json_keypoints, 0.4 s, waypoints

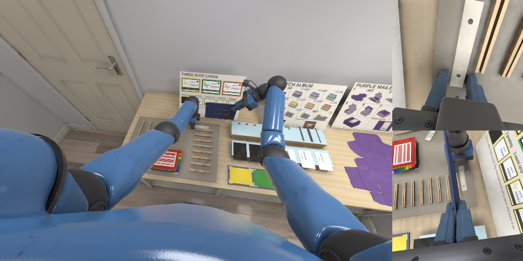R 650 -82 253, -4 64 -77, 100 8 1, 6. L 655 148 20, 0 0 -100, -100 -7 0, 32. Base. Head 11 57. Camera 99 14 843, 53 11 -84, 20 -98 0
{"right": {"points": [655.1, -158.5, 345.0, 637.1, -82.9, 252.6, 663.3, -80.9, 252.9]}, "left": {"points": [655.6, 147.6, 139.6, 629.3, 146.2, 19.6, 681.5, 149.7, 19.5]}, "base": [0.0, 0.0, 0.000], "head": [0.199, 0.999]}

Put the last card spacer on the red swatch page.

{"right": {"points": [654.9, -158.7, 345.2, 639.8, -82.8, 252.9, 660.1, -81.2, 253.1]}, "left": {"points": [654.9, 147.4, 137.6, 644.6, 147.0, 17.6, 664.8, 148.4, 17.6]}, "base": [0.0, -0.1, 0.000], "head": [0.198, 0.999]}
